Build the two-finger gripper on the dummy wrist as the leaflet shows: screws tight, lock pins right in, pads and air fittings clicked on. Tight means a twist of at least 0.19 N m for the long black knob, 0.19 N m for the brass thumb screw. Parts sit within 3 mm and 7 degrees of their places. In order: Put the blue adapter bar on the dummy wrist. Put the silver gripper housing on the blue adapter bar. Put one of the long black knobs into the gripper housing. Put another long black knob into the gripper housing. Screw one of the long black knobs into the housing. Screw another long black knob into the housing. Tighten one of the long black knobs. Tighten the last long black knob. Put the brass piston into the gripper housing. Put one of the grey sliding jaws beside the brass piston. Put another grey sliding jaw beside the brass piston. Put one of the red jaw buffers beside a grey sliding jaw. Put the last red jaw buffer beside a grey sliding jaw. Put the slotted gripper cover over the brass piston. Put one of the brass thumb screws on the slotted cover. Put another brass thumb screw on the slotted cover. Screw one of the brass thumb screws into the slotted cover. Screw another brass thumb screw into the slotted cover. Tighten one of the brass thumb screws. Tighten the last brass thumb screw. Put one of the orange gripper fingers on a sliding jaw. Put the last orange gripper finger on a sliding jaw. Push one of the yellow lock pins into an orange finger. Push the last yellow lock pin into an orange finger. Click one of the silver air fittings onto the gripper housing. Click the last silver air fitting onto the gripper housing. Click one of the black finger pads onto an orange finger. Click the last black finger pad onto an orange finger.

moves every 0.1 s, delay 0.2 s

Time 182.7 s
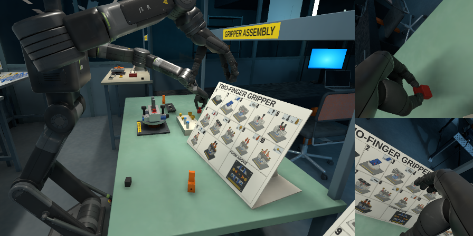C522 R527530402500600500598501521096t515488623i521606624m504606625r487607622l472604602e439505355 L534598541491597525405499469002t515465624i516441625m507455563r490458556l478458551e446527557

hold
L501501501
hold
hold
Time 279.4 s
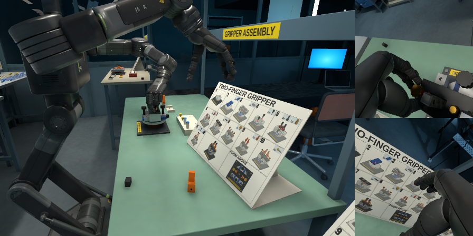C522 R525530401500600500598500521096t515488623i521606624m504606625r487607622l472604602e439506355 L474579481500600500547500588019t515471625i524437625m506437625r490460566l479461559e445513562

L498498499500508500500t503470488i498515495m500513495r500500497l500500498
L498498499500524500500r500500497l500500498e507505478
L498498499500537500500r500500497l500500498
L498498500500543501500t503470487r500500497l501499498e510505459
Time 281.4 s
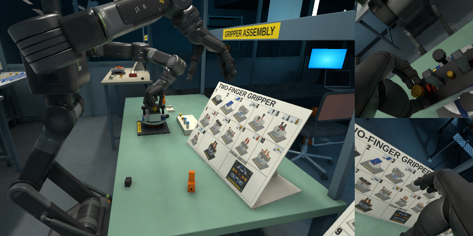C522 R525530401500600500598500521096t515488623i521606624m504606625r487607622l472604602e439506355 L474578481500600500598500521021t516473624i523436625m506437624r490458557l478458552e450519540

Lt499501501r499499505l500501503
L499499501500492500500i501499500r500501505l500500503
L499500500500476500500r500501504l500500502
L499501501500463500500r500501503
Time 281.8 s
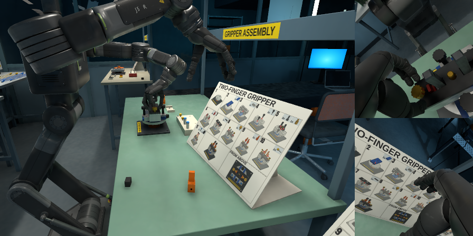C522 R525530401500600500598500521096t515488623i521606624m504606625r487607622l472604602e439506355 L474578481500600500598500521033t515478624i523430626m506430625r490459561l478460556e450519540

L499500501500458500500e493501538
L499499501500458499500l501500501
L499498500500457499500
L498499500499466500500t500493499i500504500m500505500l501501502
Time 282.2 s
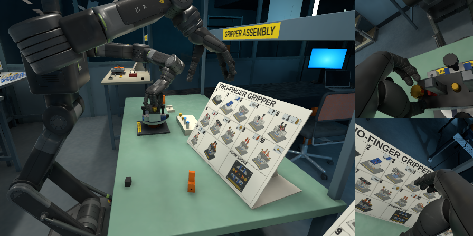C522 R525530401500600500598500521096t515488623i521606624m504606625r487607622l472604602e439506355 L474579481500600501581500558032t515477625i524430625m506430625r490460565l478460558e448520551

L499499501499481500500t500487499i500510500m500511500
L499499501499494500500i500511500m500511500e499497504
Lt500497499i499499500m500500499
Lt501487495i499500498m500502497r500499498l500500498
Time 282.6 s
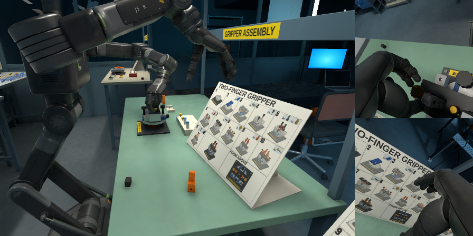C522 R525530401500600500598500521096t515488623i521606624m504606625r487607622l472604602e439506355 L474579481500600500547500588023t515472624i524434625m506434625r490460566l479461559e445519562

Lt503475490i498506497m500507495r500500497
Lt503469487i498512496m499511495l501500497
Lm499511495r500500497l501500497
L497498499500509500500t503470488i499513496m499513495r500500497
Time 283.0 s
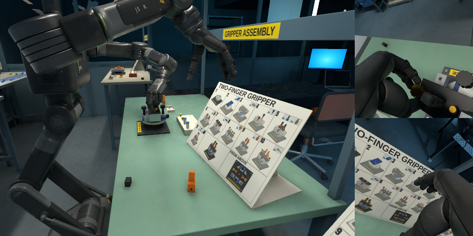C522 R525530401500600500598500521096t515488623i521606624m504606625r487607622l472604602e439506355 L474579481500600500547500588017t516469623i523437624m506438624r490460564l479461558e445519563

L498498499500524500500t503470487r500500497l500500498
L498499499500537500500r500500497l500500498
L497499499500543500500l500500498e510501460
L497498500500545500500r500499497l500499498
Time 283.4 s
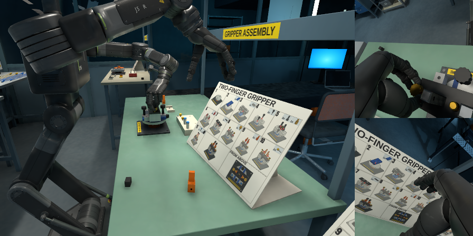C522 R525530401500600500598500521096t515488623i521606624m504606625r487607622l472604602e439506355 L474579481500600500558500582015t515468624i524438624m505439624r490460561l479461555e446519560

L497498500500544500500
L497498500500535500500
L497498500500520500500r500499499l500499499
hold
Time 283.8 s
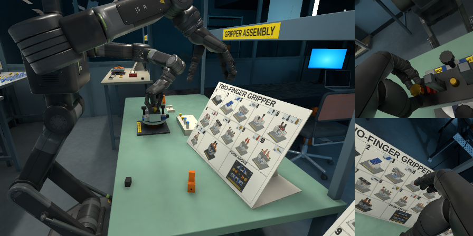C522 R525530401500600500598500521096t515488623i521606624m504606625r487607622l472604602e439506355 L474579481500600500593500538014t516468624i524438624m505439624r490459558l479460553e450520544

hold
Lt500470487r499499499l500499499
Lt499476491i498510496m500508496
Lt500492498i499503499m500503499r500499500
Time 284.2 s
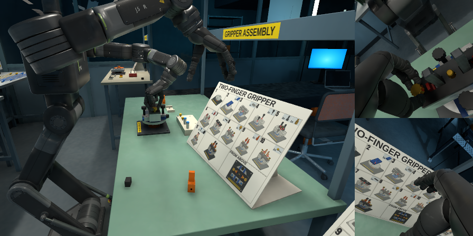C522 R525530401500600500598500521096t515488623i521606624m504606625r487607622l472604602e439506355 L474579481500600500598500522014t517468624i524438624m505440624r490458556l478458551e450520540

Lt500501500i500499500m500499500r501501501l500501501
L497498501t500501500
Lt500501499i500498500m500498500
L498498501t500501499i500497500m500497500
Lt500505499i500494500m500494500r500500501l501500501
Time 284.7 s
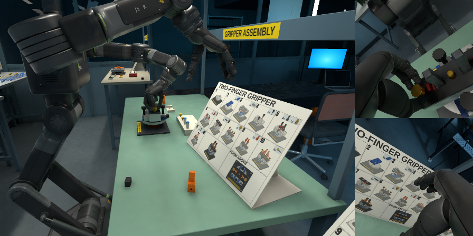C522 R525530401500600500598500521096t515488623i521606624m504606625r487607622l472604602e439506355 L474579481500600500598500521019t518472624i524437624m505439624r491459557l478459552e450520540

Lt498505500i500495501m501493501r499500503
Li500496501r499501503l501501505
Lm501497501
L499499501500491500500t499500501i500499500m501498501r500499504e500497505
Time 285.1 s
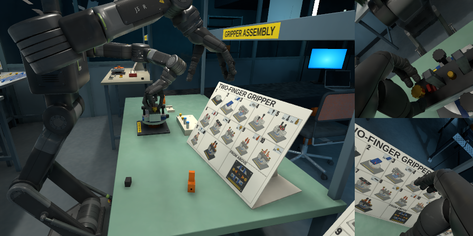C522 R525530401500600500598500521096t515488623i521606624m504606625r487607622l472604602e439506355 L474578481500600500598500521030t517476624i524431625m505432624r490459559l479459553e450520540

L499500501500476500500r500499504l500500502
L499500502500463500500r500500504l500500502
L499500501499458500500r500501503e493502539
L499499501500457500500l500500501
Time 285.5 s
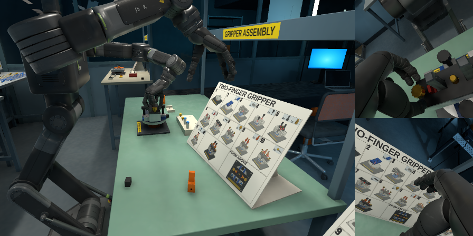C522 R525530401500600500598500521096t515488623i521606624m504606625r487607622l472604602e439506355 L474579480500600501592500540032t515477624i524430625m506430626r490459564l479460558e450519543

L499499501500457500500
L498499500499466500500t500494500i500505500m500506500
L499499500499481499500t500488500i500511500m500512500
L499499500t500495499i500504500m500503499
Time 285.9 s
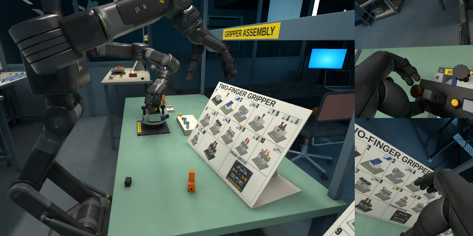C522 R525530401500600500598500521096t515488623i521606624m504606625r487607622l472604602e439506355 L474579481500600501555500583032t515477625i524430625m507430626r490460566l478460559e446520558

Lt500491497i499503499m500503498r500500499
Lt502480493i499505497m499506496r500500497l501500498
Lt503469487i498512495m499513494
Lt503469487i498512496r500500497l501500497
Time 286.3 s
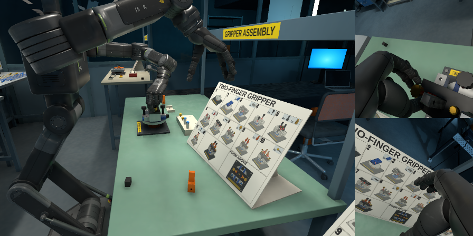C522 R525530401500600500598500521096t515488623i521606624m504606625r487607622l472604602e439506355 L474579481500600500546500589019t516471624i523437625m507437624r490460565l478460559e445519563

Lt503469487i498513496m499513495r500500497
L498498499500509500500l500500498e504498490
L498498499500525500500r500500497l500500498
L498498499500538500500l500500498
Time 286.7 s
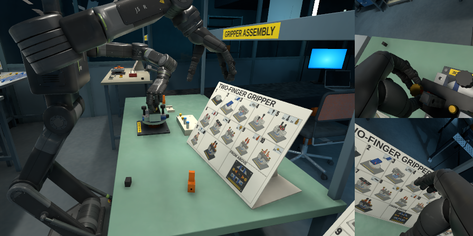C522 R525530401500600500598500521096t515488623i521606624m504606625r487607622l472604602e439506355 L474579481500600500547500588015t515469624i523438624m505439624r490460562l479460556e445519563

L498498500500543501500r500499497l500499498e510503459
L497498500500544501500
L497498501500544500500t498470487i498514495m501510495r500499498l500499498e508496456
L496498501500536500500
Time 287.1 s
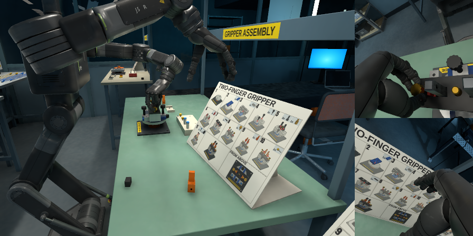C522 R525530401500600500598500521096t515488623i521606624m504606625r487607622l472604602e439506355 L474579481500600500582500557014t520468624i523438625m505441624r490460559l479460553e448520552

L497498501500520500500t495470487m501508496r500499499l500499498
L497498502
Lt492470487r499499499
hold
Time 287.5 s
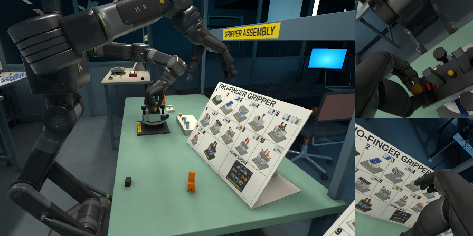C522 R525530401500600500598500521096t515488623i521606624m504606625r487607622l472604602e439506355 L474579480500600500598500522013t522468624i522437625m506442623r490459557l478459551e450519540

Lt494477491i500511496m500506497r500499499
Lt498492498i500504499m500502499r501500500
L497497502t501500500i500499500m500499500
Lt500501500
Lt500501500i499498500m500498500
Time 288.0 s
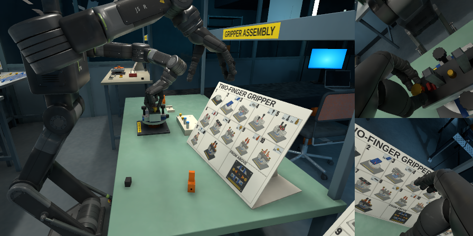C522 R525530401500600500598500521096t515488623i521606624m504606625r487607622l472604602e439506355 L474579480500600500598500522015t522469624i523437625m505441624r491458556l478458551e450519540

Lt500501499i499497500m500498500
Lt499505499i500494500m500493500r500501502l500501501
Lt495506500i501494501m501491501r499501504l500501503
Lt494505500i501497500l500501503
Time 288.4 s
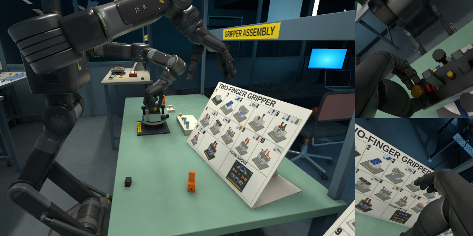C522 R525530401500600500598500521096t515488623i521606624m504606625r487607622l472604602e439506355 L474579481500600500598500521020t522472624i522435625m505438624r491458556l478458551e450519540

Lt495502501i501499500r499501506l501502506
L499494501500499500500l500501504
L498485501500496500500i501499500r500500504l500500503
L498479502500488500500t499500500r500500502l500500502
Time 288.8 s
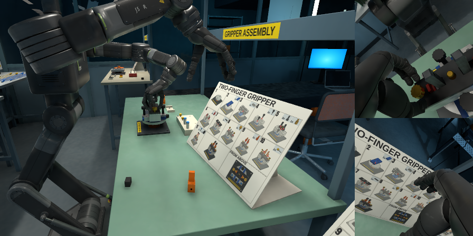C522 R525530401500600500598500521096t515488623i521606624m504606625r487607622l472604602e439506355 L474578481500600500598500521032t516477624i523430625m506430625r490460562l479461556e450519540

L498480503500477500500r500500502e498489523
L499482504500468500500t499502499i500497500m500497500
L499483505500464500500t500502500l501500501
L498482505499464500500t500502500
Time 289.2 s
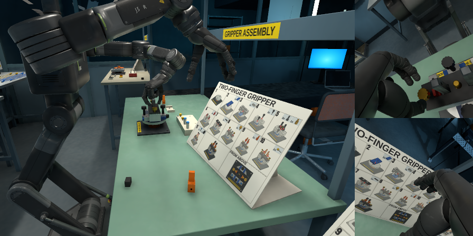C522 R525530401500600500598500521096t515488623i521606624m504606625r487607622l472604602e439506355 L474572481500600500591500541033t515477625i524429625m506430625r490460565l478461558e450516545

L497483506499464500500e488488539
L497484507500464500500
L498484508500463500500
L497485510500463500500
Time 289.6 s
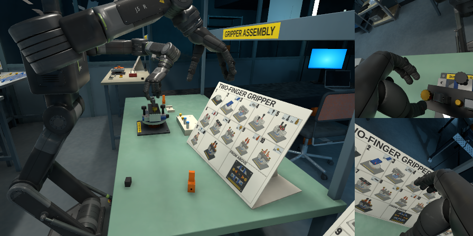C522 R525529401500600500598500521096t515488623i521606624m504606625r487607622l472604602e439506355 L473564483500600500556500583037t515479624i524427625m506427625r490460566l479461559e445511563

Re500501500 L497486512499463500500e481479534
L496488514499464500500e480474530
L497490515500464500500
L496492515500464500500
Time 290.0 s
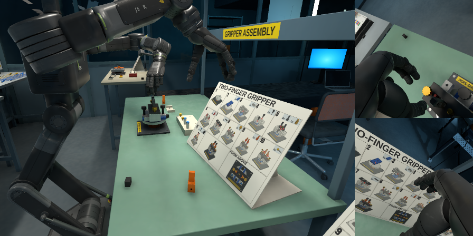C522 R525530401500600500598500521096t515488623i521606624m504606625r487607622l472604602e439506355 L473560487500600500515500599037t515479624i524427625m506427625r490460566l479461559e439506574

L496493516500464500500
L496495517500463500500
L496497518500463500500
L495499517500463500500
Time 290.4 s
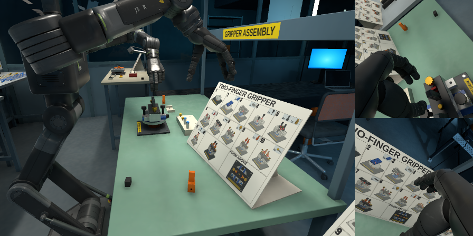C522 R525530401500600500598500521096t515488623i521606624m504606625r487607622l472604602e439506355 L472557493500600500467500594037t515479624i524427625m506427625r490460566l479461559e431495583

L495500517500463500500
L496501517500463500500e495488499
L497502517500463500500e499495499
L497504516500463500500e504499496
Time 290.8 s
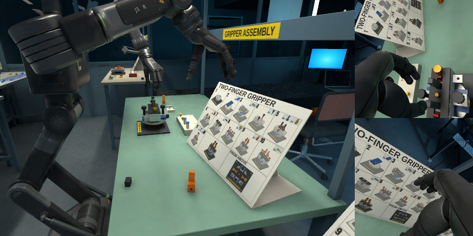C522 R525530401500600500598500521096t515488623i521606624m504606625r487607622l472604602e439506355 L470557499500600500426500567037t515479624i524427625m506427625r490460566l479461559e425484585

L497505516500463500500e508502492
L497507515500463499500e511500488
L497508514500463500500
L497510513500463500500
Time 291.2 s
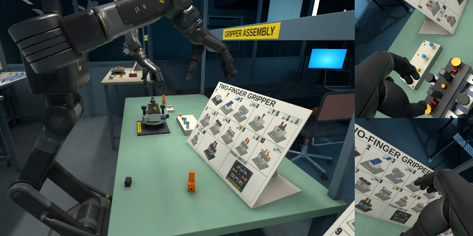C522 R525530401500600500598500521096t515488623i521606624m504606625r487607622l472604602e439506355 L469559505500600500403500523037t515479624i524427625m506427625r490460566l479461559e425483584

L497511512501463500500
L497514510501463500500e522507473
L497515508500463500500e521507471
L497515507500464500500
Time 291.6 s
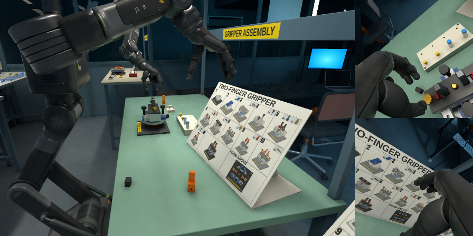C522 R525530401500600500598500521096t515488623i521606624m504606625r487607622l472604602e439506355 L468563510500600500403500474037t515479624i524427625m506427625r490460566l479461559e431484578

L498515505500465501500
L498515504501470501500
L498516503501478500500
L498514502500487500500
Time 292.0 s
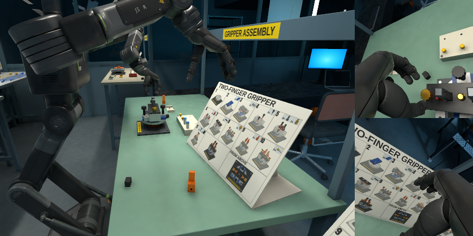C522 R525530401500600500598500521096t515488623i521606624m504606625r487607622l472604602e439506355 L468570512500600500430500429037t515479624i524427625m506427625r490460566l479461559e440490566

hold
L499502501500499500500
hold
hold
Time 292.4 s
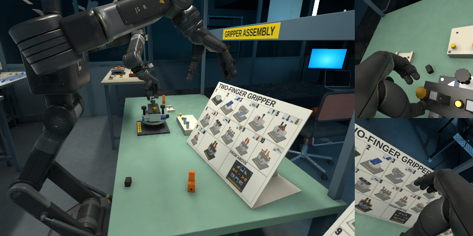C522 R525530401500600500598500521096t515488623i521606624m504606625r487607622l472604602e439506355 L468574513500600500439500421037t515479624i524427625m506427625r490460566l479461559e442494564

L499503500
L499508500
L499511501e503505495
L499509501t500497500i500502500m500502500
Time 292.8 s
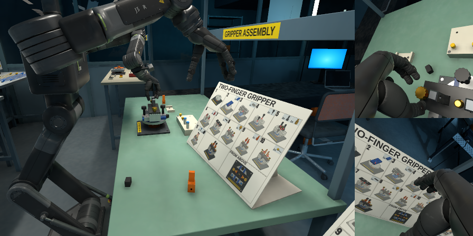C522 R525530401500600500598500521096t515488623i521606624m504606625r487607622l472604602e439506355 L468575513500600500438500421037t515479624i524427625m506427625r490460566l479461559e443494563

L499505501t500491500i500507500m500508500
Lt500488500i500511500m500511500
Lt500489500i500511500m500511500
Lt500498499i500499500m500500499
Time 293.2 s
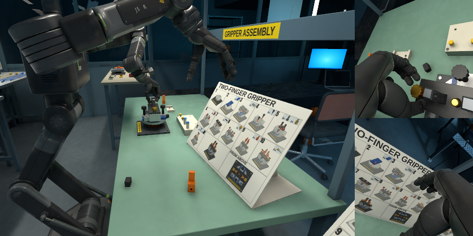C522 R525530401500600500598500521096t515488623i521606624m504606625r487607622l472604602e439506355 L468579513500600500438500421028t515474624i524431625m506431625r490460566l479461559e444496562

Lt501489496i499501499m500502498r500499498l500500499
Lt502477490i498507496m499508495r500500497l500500497
Lt503469487i498513496m499512495
L500499502500503500500t503471488i499511496r500500497
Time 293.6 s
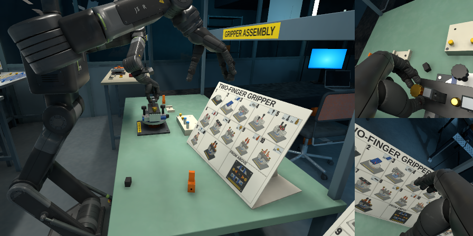C522 R525530401500600500598500521096t515488623i521606624m504606625r487607622l472604602e439506355 L468579512500600500438500421019t515470624i523436625m506436624r490460565l479461559e444496562

L500498502500519500500t503470488i499513496m500513495r500500497l501499498
L500498503500537500500l501499498e487488523
L500498503500549499500t503470487r500500497l501499498
L500499502500552499500l500500498e477487536
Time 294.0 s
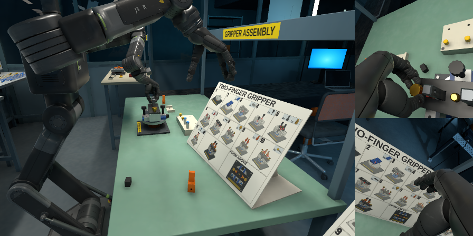C522 R525530401500600500598500521096t515488623i521606624m504606625r487607622l472604602e439506355 L468579512499600500422499438015t516468624i524438624m506438624r490460561l479460555e441494566

L501499501500552499500
L501499501499552500500t502470487r500499497l500500498e470497541
L501499501499552500500e468506542
L501498501499549500500e471507535
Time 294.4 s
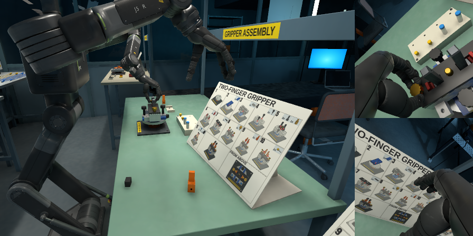C522 R525529401500600500598500521096t515488623i521606624m504606625r487607622l472604602e439506355 L467579512500600501400500494015t516468624i524439624m506438624r490460559l479460553e434491577

L501498501499533499500r500499499l500499499
hold
hold
L501498500500501499500t501470487r499499499
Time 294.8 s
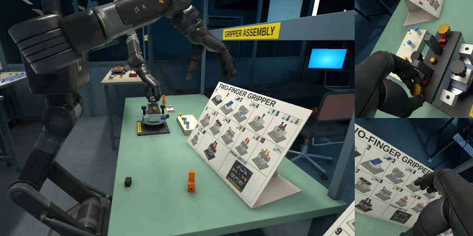C522 R525530401500600500598500521096t515488623i521606624m504606625r487607622l472604602e439506355 L467579513499600500411499546015t516468624i524439624m506438624r490459557l478459551e424492589

hold
hold
Lt501484495i498506499m500507498
Lt501500500i500501500m500501500r501500500
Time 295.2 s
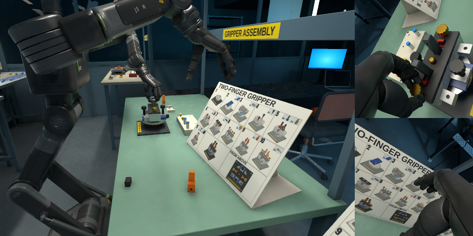C522 R525530401500600500598500521096t515488623i521606624m504606625r487607622l472604602e439506355 L467579513500600500412500547015t516468624i524438624m506438624r490458556l478459551e423492590

L501499500t500501500i500499500m500499500
L501499500500497500500t500501500i500498500m500498500
L500499501500481500500t500500499i500497500m500497500
L499499501500462500500t500501499i500497500m500497500e518514486
L499500501500451500500t499505499i500495500m500495500r499500503l500500502
L499499500500448499500t499506500i500495500r499501504l500501503e531512467
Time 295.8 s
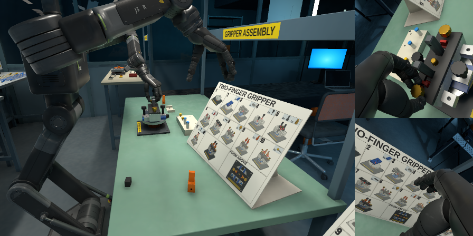C522 R525530401500600500598500521096t515488623i521606624m504606625r487607622l472604602e439506355 L468579513500600500408500540021t516472624i524436625m506436624r491458556l478459551e424493589

L499500500500448499500t499504501i500496501m500496501r500503505l500502506
L498499500501448499500r500501506e530511458
L498499501501448500500i500499501l500500503
L498498502501451500500t500496500i499502500m500502500r500500504l501500503e520514465
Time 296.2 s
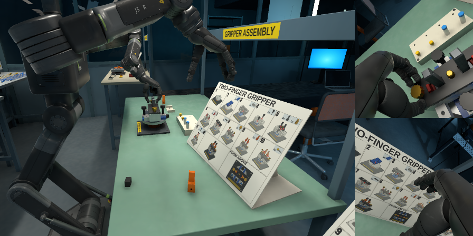C522 R525530401500600500598500521096t515488623i521606624m504606625r487607622l472604602e439506355 L468579513500600499404500474032t515478624i524431625m506431624r490459560l478460554e435499579

Re500501500 L498500501500467500500t500491500i499508500m500508500
L498499501t500492500i500507500m500506500
L498497501500497500500t500491498i500505499m500504499r500500499l500500499
Lt502481494i499509497m500507497r500500497l500500497
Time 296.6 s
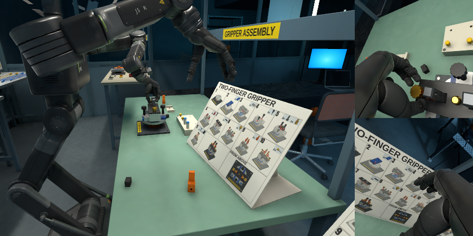C522 R525530401500600500598500521096t515488623i521606624m504606625r487607622l472604602e439507355 L468579513500600500436500423027t515474624i524433626m506432625r490460566l479461559e443504567

L499500501t503470488i498513495m500512495
L500499501501503500500t503470487i498514494m500512494r500500497l501500497
L500499502500519500500t503469486i497516494m499513494r500500497
L501499502500538500500t503470487l501499498
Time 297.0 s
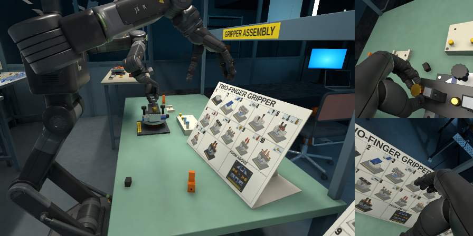C522 R525530401500600500598500521096t515488623i521606624m504606625r487607622l472604602e439506355 L468579512500600500438500421016t516469624i524438625m506438624r490460563l479461557e443504566

L500499502500549500500r500500497l500499498e480485534
L500499502500552500500l500500498
L500499501500552500500t503469487r500499497l500500498e472487538
L500499501499552500500
